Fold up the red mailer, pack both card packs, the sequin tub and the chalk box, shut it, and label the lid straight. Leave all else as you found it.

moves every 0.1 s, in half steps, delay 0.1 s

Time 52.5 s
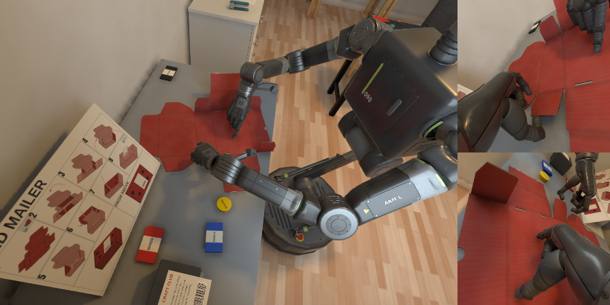C556 R526681405500600500463500407074t515486622i515608623m506544574r490540566l479539559e590647478 L494677356489598516554519418026t516482606i516425608m506457575r490460566l479461560e580638298

L501546480t500500501
L497526505
Ri501501499 L496510523
L496500525t500501501
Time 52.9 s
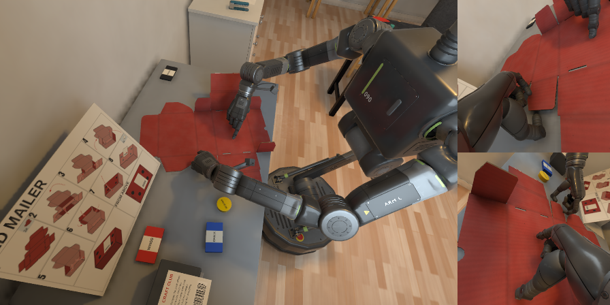C556 R526681405500600501463500407074t515487622i515608623m506544574r490540566l479539559e589647478 L494684355489598516554519418025t516481606i516425608m506457575r490460566l479461560e581641299

L497492517
L497474517
L496454523t501500500
L494442536
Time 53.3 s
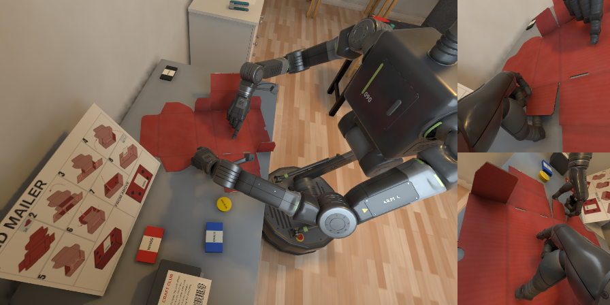C556 R526681405500600500463500407074t515486622i515608623m506544574r490540566l479539559e589647478 L493681357489598516554519418026t516482607i516425608m506457575r490460566l479461560e581640300

L493442544
L490450559
L490464569
L487484577t501499499
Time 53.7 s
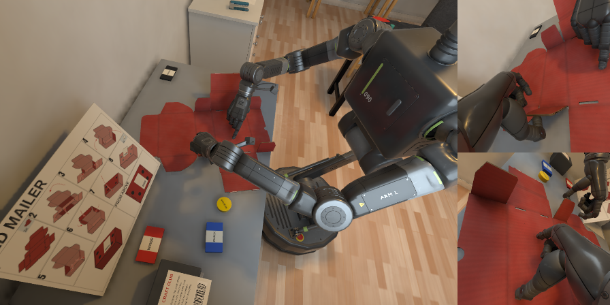C556 R526681405500600500463500407074t515486622i515608623m506544574r490540566l479539559e590647478 L492670368489598516554519418026t516482607i516425608m506457575r490460566l479461560e576636305

L486500582
L486522582497500496500e472472562
L487542577493500495500e470462562
L489560563491500495500e474460559
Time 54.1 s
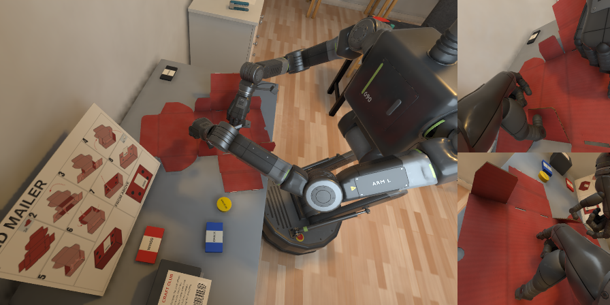C556 R526681405500600500463500407074t515486622i515608623m506544574r490540566l479539559e589647478 L490672382491598515554517418026t517482606i516425608m506457575r490460566l479461560e572633314

L492568546493500495500e482468562
L494548521e491482542
L496516503e496492511
L501476484503500504500e496494456
